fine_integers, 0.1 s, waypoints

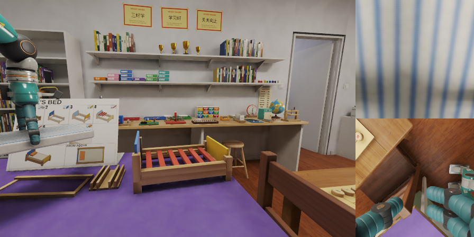R 375 -293 1069, 9 0 -100, -100 0 -9, 25, tips 0 -22 145, 12 21 146, -12 21 147. L 285 621 966, 0 0 -100, -11 -99 0, 126, tips 0 89 137, 12 -87 138, -12 -88 138. Base. Head 34 9. Camera 184 52 1077, 82 56 -15, 56 -83 0
37491,-29252,106937,-21783,21751,-900,2508,0,-2163,14503,1151,2050,14624,-1152,2060,14701,28514,62124,96633,-31358,1737,37,12610,0,8897,13659,1152,-8750,13791,-1151,-8755,13782,0,0,0,5980,1489

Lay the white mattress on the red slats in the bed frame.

37577,-29265,106963,-21717,21719,-998,2501,0,-2160,14509,1151,2030,14622,-1151,2100,14677,33503,58806,97119,-31368,2502,-29,12610,0,6631,14652,1151,-6956,14592,-1151,-7065,14542,-20,20,-2,5860,1570
